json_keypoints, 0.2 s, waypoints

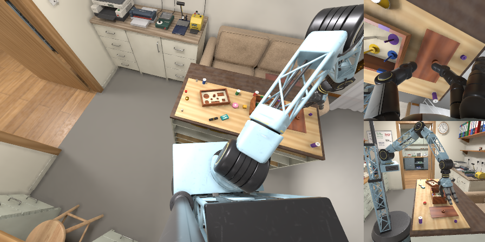R 465 -645 131, 0 -3 -100, 1 -100 3, 35, tips 0 -30 176, 30 122 159, 0 28 178, -30 125 157. Camera 2 200 952, 43 -2 -90, -5 -100 0
{"arm": {"points": [465.3, -641.4, 251.3, 464.8, -617.1, 130.6, 465.3, -672.3, 132.1], "thumb": [0.0, -30.3, 175.9], "index": [30.3, 122.1, 159.4], "middle": [0.0, 28.2, 178.4], "ring": [-30.3, 125.0, 156.6]}}

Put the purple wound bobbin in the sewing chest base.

{"arm": {"points": [461.3, -707.5, 240.0, 460.8, -682.0, 119.5, 461.3, -737.3, 120.6], "thumb": [0.0, -30.5, 175.8], "index": [30.3, 124.7, 157.0], "middle": [0.0, 28.3, 178.4], "ring": [-30.3, 124.6, 157.0]}}
